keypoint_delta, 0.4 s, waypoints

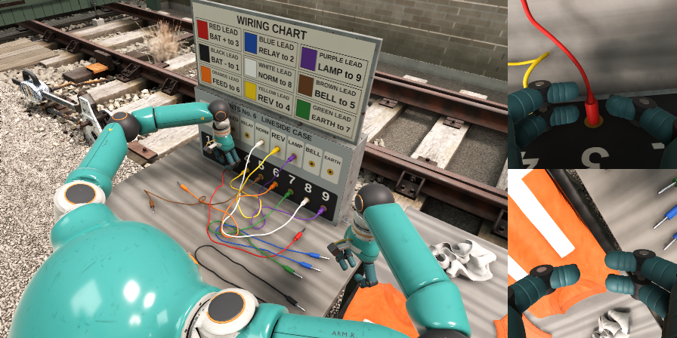R 241 706 504, 0 100 0, -38 0 93, 21, tips 0 -19 130, 12 18 131, -12 19 130. L -94 786 1029, 6 100 6, -68 -1 73, 22, tips 0 20 130, 12 -19 131, -12 -19 131. Base. Camera 1705, 1 62 79, 100 -1 0

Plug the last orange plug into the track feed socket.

R481509516492500504508499499t500500500i500501500m500500501 L481489495525501494482501482t500500500i500501501m500501500 B500500500
